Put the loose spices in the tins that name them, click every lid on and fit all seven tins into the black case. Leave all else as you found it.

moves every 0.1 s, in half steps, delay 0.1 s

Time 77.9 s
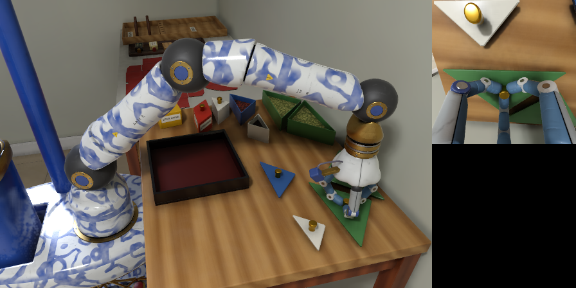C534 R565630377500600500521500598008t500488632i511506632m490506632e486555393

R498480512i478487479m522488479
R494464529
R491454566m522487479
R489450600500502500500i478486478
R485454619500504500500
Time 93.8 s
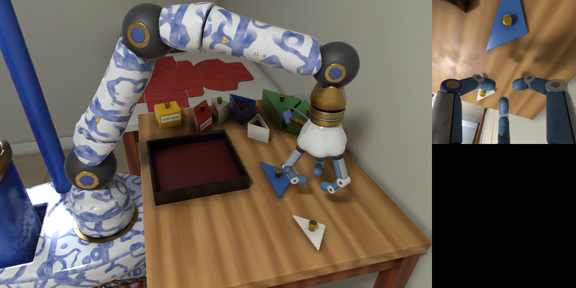C534 R546615377500600501600500508032t500476632i521512633m479512633e469542401

R483530419
R487526451
R494516476
hold
hold
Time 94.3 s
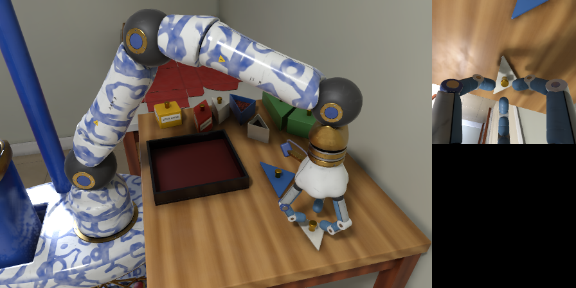C534 R543622361500600500600500506032t500476632i521512633m479512633e471543395

hold
hold
R500512502t500504500i498498500m503499500
R499526504t500506500i496497500m505498500
R500532502m505498500
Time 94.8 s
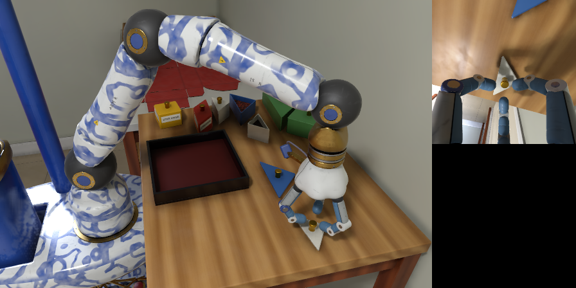C534 R543624362500600500600500506029t500478632i520511633m480511633e471543395

R500530500t500504500i495498500m505497500
R500520500i495498500m505497500
R500510500t500503500i495498500m505497500
Rt500503500i496497500m505497500
R500500500t500504500i496497500m505497500
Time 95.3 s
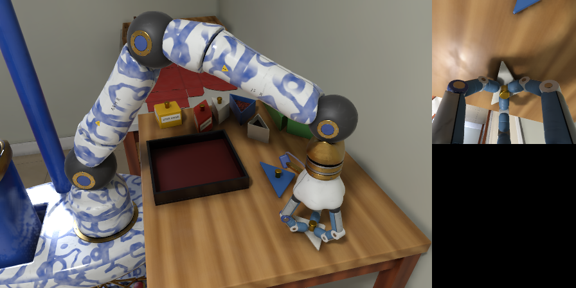C534 R543629362500600500600500506015t500484632i513508633m487507633e473544395

Rt500504500i496497500m505497500
Rt500504500i500500499m500500499
Rt500503497i494497495m506497495
Rt500510492i484491487m515491486
Rt500515487i477487478m523487478
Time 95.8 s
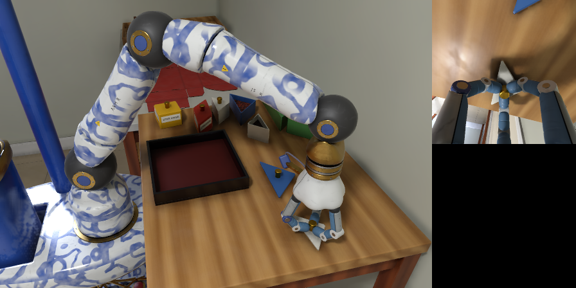C534 R543629362500600500600500506009t500487632i511506632m490506632e472544395

R500500500t500516487i477487477m523487477
Ri477487478
R498502500
hold
hold
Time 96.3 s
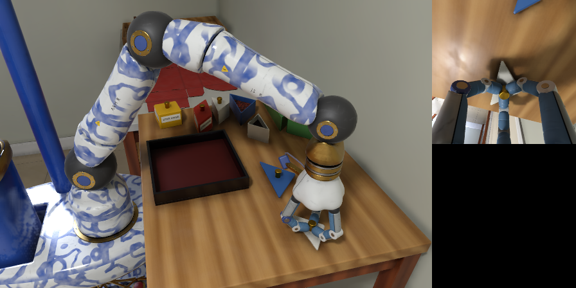C534 R543630362500600500600500506008t500488631i511506632m490505632e472544395

hold
R498482510
R495466526500496500500
R490458549500480500500
R489462567500462502500
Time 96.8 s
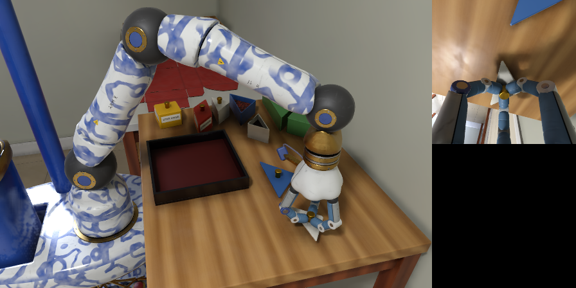C534 R542625366500600500600500509008t500488631i511506632m490505632e470543396

R488468571500446502500
R487476567500436502500
R488480561500430500500
R489482557500428500500
R489484555500428500500
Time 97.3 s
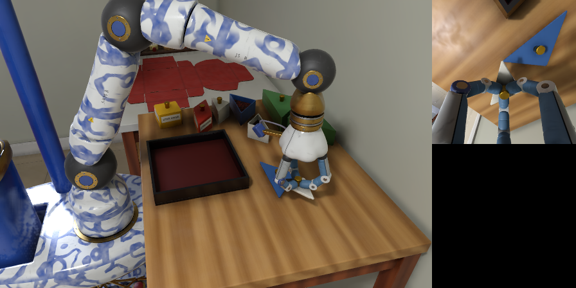C534 R539618383500600499580500560008t500488631i511506632m490505632e462538400

R491484557500428502500
R491486557502426502500
R489486557502428502500
R489488557500428500500
R488490559500428500500
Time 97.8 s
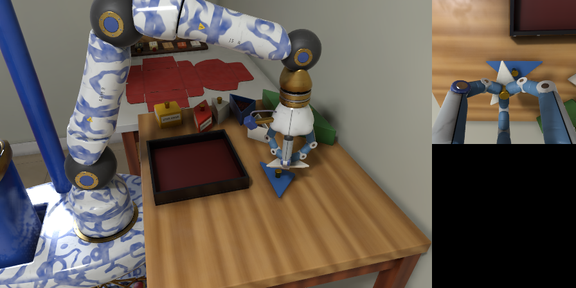C534 R536614399500600500524500597008t500488631i511506632m490505632e457536401

R488492559500428500500
R489492557500428500500
R490494559502426500500
R490496559502428500500
R488498559500428500500
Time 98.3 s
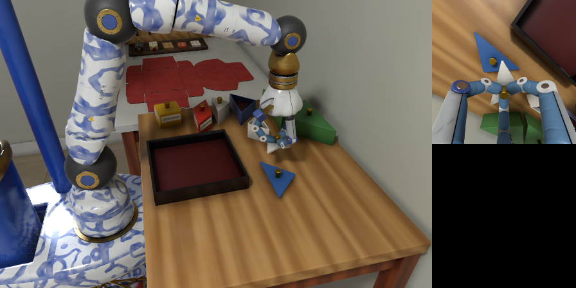C534 R533612415500600500457500590008t500488631i511506632m490505632e454535403

R486498558500428500500
R488498559500426500500m524488478
R491500557500428500500
R488500561500430500500
R487500569500432500500
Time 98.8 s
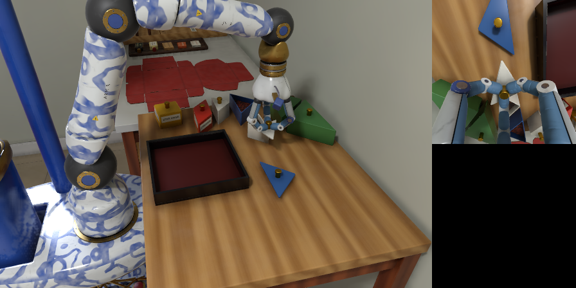C534 R530612430500600500410500543007t500488631i511506632m491505632e454535405

R484502580502444500500
R485506585502460500500e509506526
R486510571500478500500
R490514551
R495510524
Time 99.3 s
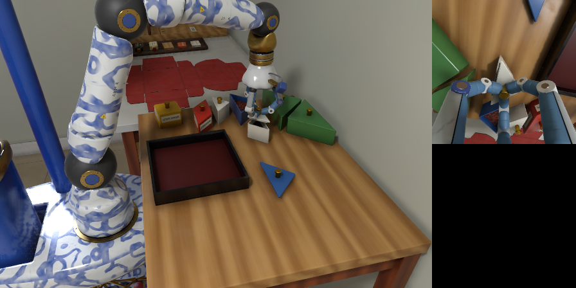C534 R525614450499600499400500505007t500488631i511506632m491505632e456537411

R498502508
hold
hold
R503504496
R505506495500502500500
R507510495
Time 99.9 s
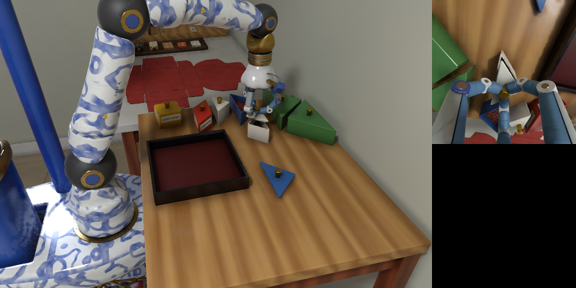C534 R525615452500600500400500505007t500488631i511506632m491505632e457537412

R505510497
R502512498498500500500
R500510500
R500510502
R498510500
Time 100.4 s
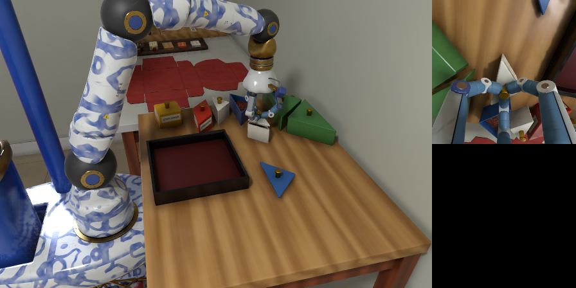C534 R526618451500600499400500506007t500488631i511506632m491505632e458538412

R500510500
R500510500
R500510500
R500514500
R500520500
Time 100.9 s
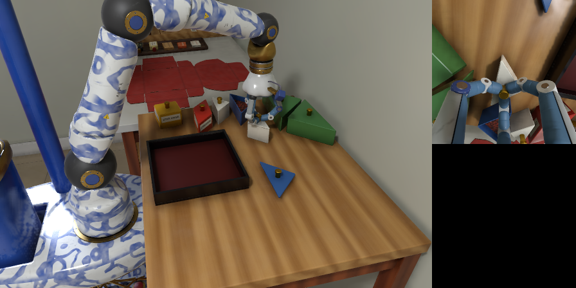C534 R526619451500600499400500506008t500488631i511506632m491505632e458538412

R500524500m523487477
R500528500
R500530500500500502500
R500530500
hold
hold
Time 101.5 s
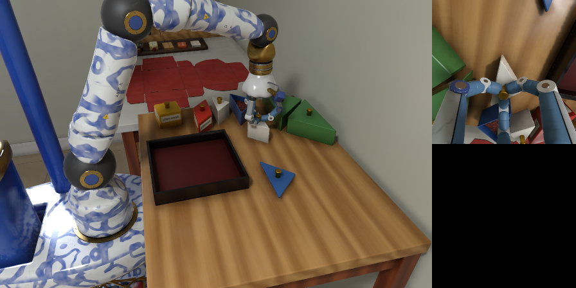C534 R526620451500600499400500506008t500487630i511505631m490505631e459538412

R502522500t500509495i487493491m513493491
R500512500t500501500i499500500m501500500
R500508500t500499500i501500500m499500500
R500506500t500498500i501501500m499501500
R500502500t500497500i502501500m498501500
R500496500t500496501i503502501m497502501
R500480500t500489503i509505502m489506502
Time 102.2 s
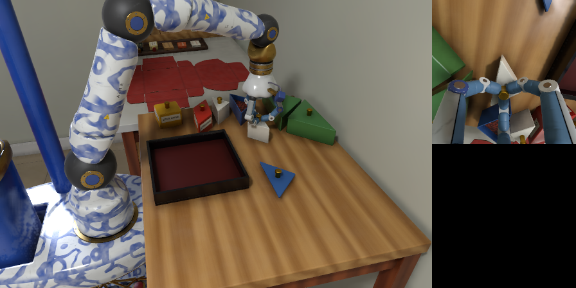C534 R526620451499600499400499506011t500486630i512506630m490505630e459538412

R500462498t500491502i509506502m489506502
R502458490t500495501i506504501m493505501
R503464476500504500500i502502501
R506476446500514500500
R510486416500524500500
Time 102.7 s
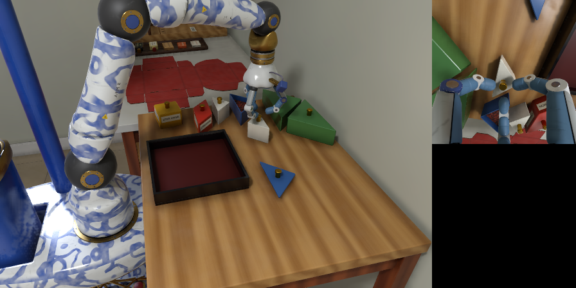C534 R527612449499600499400500507032t500476632i521512632m479512632e457537411

R513496401500532500500
R514504397500538500500
R514516397500540500500m500500501
R514526399500538498500
R513534405500534498500
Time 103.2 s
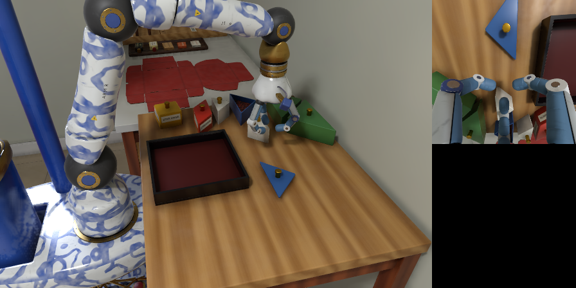C534 R530612424499600500407499537032t500476632i521512633m479512632e453535404

R511540412498528500500
R509540434498516500500
R504532460498506500500
R502518480
hold
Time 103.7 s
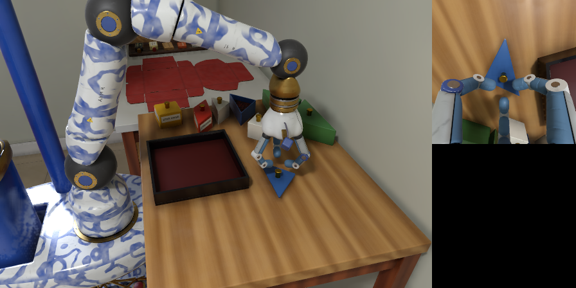C534 R533621404500600500417500555032t500476632i521512633m479512633e455535401

R500500500500500500500
hold
R500502500t500502501i497499500m503498500
R500512500t500505501i495498500m505497500
R500522498i495497500
R500528498t500504500i496497500m505497500
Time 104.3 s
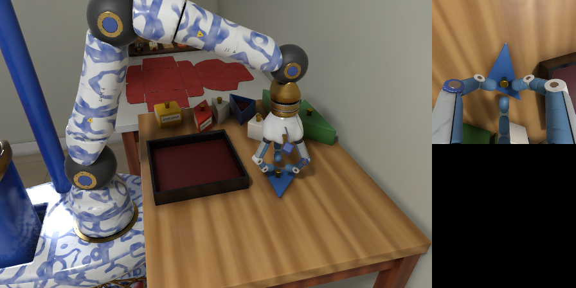C534 R533623403500600500417500555027t500478633i519511633m481511633e456536401

R500530498t500504500i496497500m505497500
R500522500i495497500m505497500
R500510500t500504500i495497500m505497500
R500504500t500505500i495497500m505497500
Rt500505499i495497499m505497499
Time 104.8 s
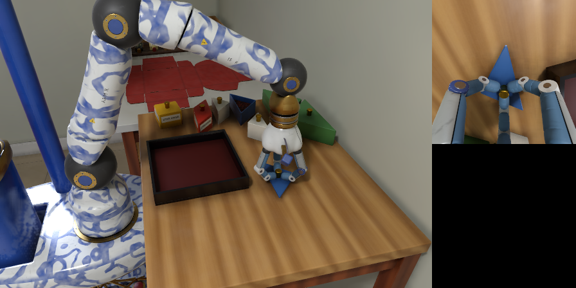C534 R533629403500600500417500555013t500484633i512507633m488507633e458536401

Rt500503497i495497496m505497496
Rt500510491i486492487m514492487
Rt500516486i478488478m522487478
Rt500517486i477487477m523487477
R500496502t500517487
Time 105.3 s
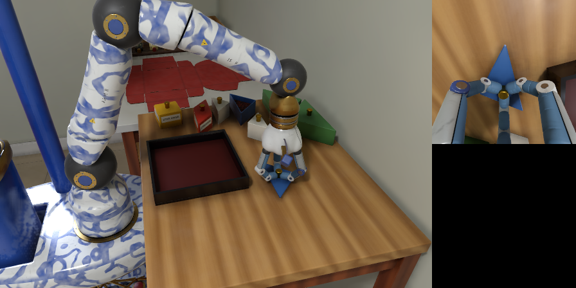C534 R533630403500600500417500555008t500487632i510506632m491506632e458536401

R498480510
R495464526
R489450557
R483442588
R479444608
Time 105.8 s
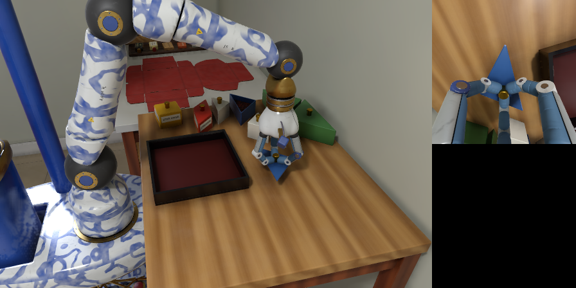C534 R531621412500600500417500555007t500487632i510506632m491506632e455535402

R478450614
R477454616
R477456618
R478470622
R478488624
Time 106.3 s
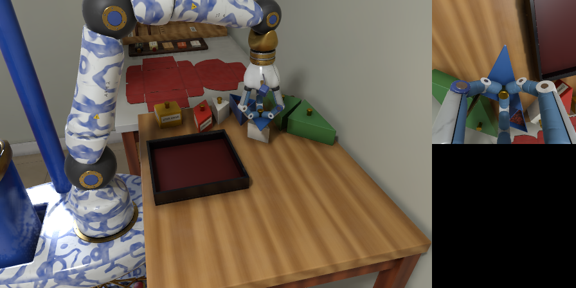C534 R525608443501600499417501555007t500487632i510506632m491506632e452535408

R476502624
R476510622
R476518620504498501500
R480522612
R483522584502500500500
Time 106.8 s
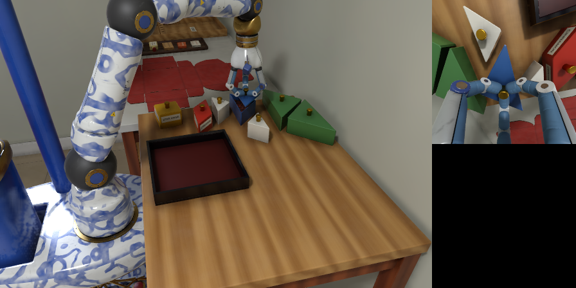C534 R518610475500600499416500555007t500487632i510506632m491506632e458539419

R489520555e508516534
R495512526
hold
hold
hold
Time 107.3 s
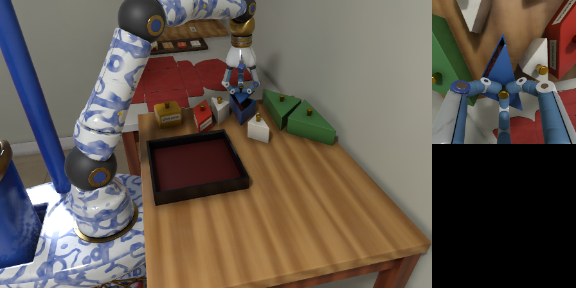C534 R516614486500600500416500555007t500487632i510506632m491506632e461543427

hold
hold
R502504490
R503508482
R503510482
R502510488
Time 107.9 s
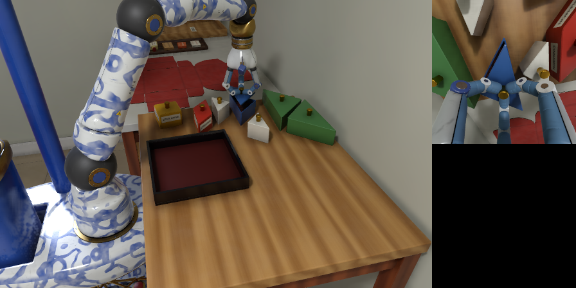C534 R517615484500600500416500555007t500487632i510506632m491506632e461542426

R501510494
R500510498
R500510500
R500510500
R500510500
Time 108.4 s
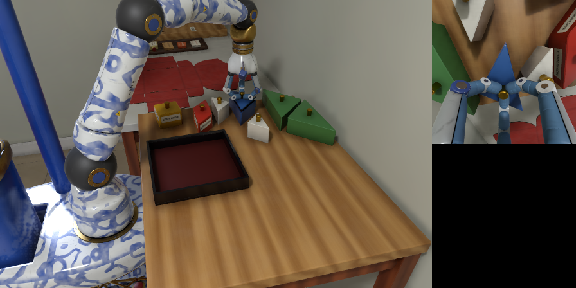C534 R517618482500600500416500555007t500487632i510506632m491506632e461542425

R500510500
R500510500
R500512500
R500516500
R500520500
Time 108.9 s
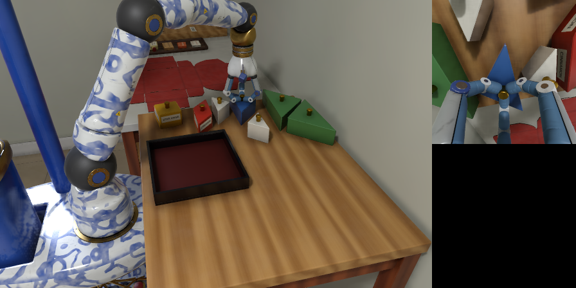C534 R517619482500600500416500555008t500487632i510506632m491506632e461542425

R500524500
R500528498
hold
R500528498498502502500
hold
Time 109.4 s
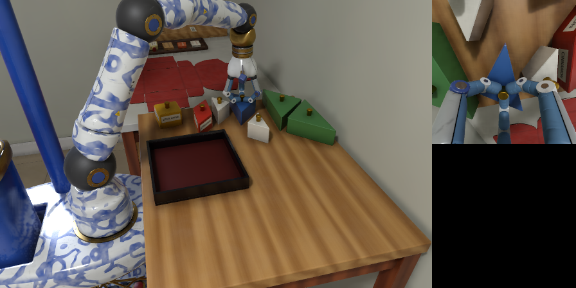C534 R517620482501600501416500555008t500487631i510506631m490506631e461542425

R500528498498500502500
hold
Re493502515
Re483502525
Re478502530
Re477504532
